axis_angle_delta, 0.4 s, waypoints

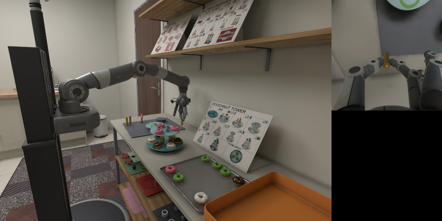R 807 120 859, 0 0 -100, 19 98 0, 13, tips 0 -20 175, 30 105 172, 0 16 177, -30 103 172. Base. Camera 52 -991 1246, 46 85 -24, 88 -48 0

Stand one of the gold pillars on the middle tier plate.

position: -5.3 -4.3 4.9; rotation: 1.00 0.00 0.03 0.7; gripper: 0.0; thumb: 0.0 0.8 -0.3; index: 0.0 -0.7 0.3; middle: 0.0 -1.3 -0.5; ring: 0.0 -0.8 0.4
base: 0.0 0.0 0.0
